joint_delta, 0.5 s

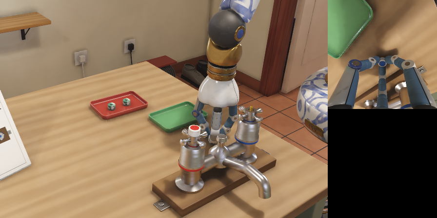R joints 23 32 21 118 -21 33 -103, 463 -35 17, 0 0 -100, -43 90 0, 15, tips 0 -15 146, 13 7 146, -14 8 147. Torso joints 492. Camera 970 633 556, -42 -76 -50, -88 47 4

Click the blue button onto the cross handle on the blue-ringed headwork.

R535401556479565615461486t500512494i484492491m516490490
